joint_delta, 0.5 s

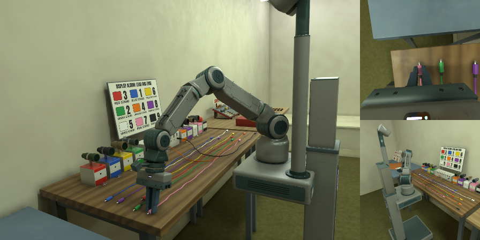R joints -51 49 26 82 -21 40 -11, 287 611 14, -1 25 -97, 100 5 0, 11. Torso joints 485. Base. Camera -228 1177 440, 55 -81 -18, -83 -55 -5

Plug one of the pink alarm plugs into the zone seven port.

R526458523459523583472490 B500500500
